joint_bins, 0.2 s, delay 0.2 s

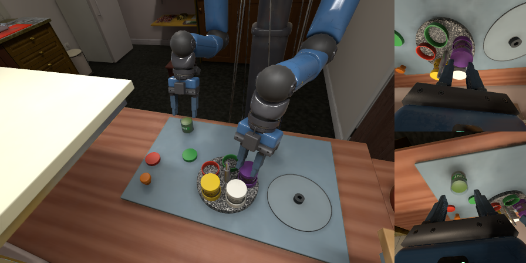R joints 5 -9 125 2 -96 -7, 438 -240 100, 34 1 -94, -4 100 0, 64. L joints -21 24 83 0 -88 0, 615 7 105, 32 -12 -94, 37 93 0, 31. Torso joints 785. Base. Camera 920 16 553, -64 -29 -72, -31 94 -10

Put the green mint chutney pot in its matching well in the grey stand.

128 130 126 128 128 128 172 128 129 120 128 135 128 85 128 128 128 128
